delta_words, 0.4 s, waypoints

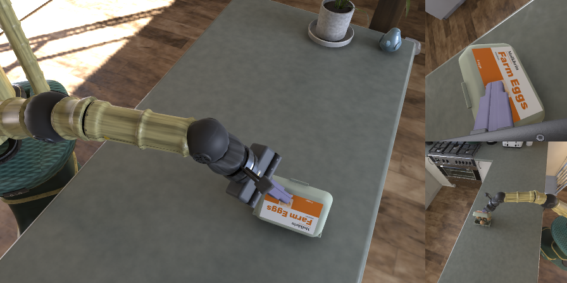R 144 646 390, 69 72 -6, -50 41 -76, 0. Camera 781, 0 77 64, 100 0 0

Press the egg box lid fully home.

R right 30 down 28 away 50 tipnear 2 ccw 1
